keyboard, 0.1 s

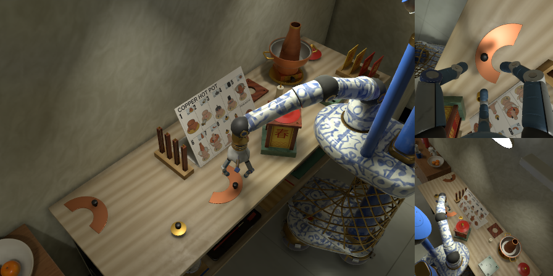R 120 1216 951, 0 100 1, -80 0 60, 67, tips 0 -42 146, 36 21 147, -36 21 147. Base. Camera 1339, 0 73 68, 100 0 0

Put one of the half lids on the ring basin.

> f2
